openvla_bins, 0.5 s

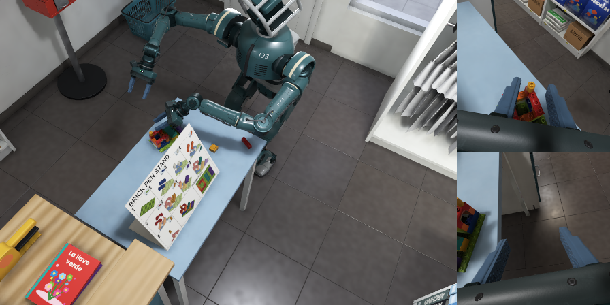R -434 -282 1736, -36 90 23, -89 -41 20, 72. L -316 -125 1617, -82 44 35, -22 -83 52, 37. Base. Camera 1447, 5 -54 -84

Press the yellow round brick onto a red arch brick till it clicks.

128 128 128 128 128 128 168 220 118 149 130 147 135 106 128 128 128
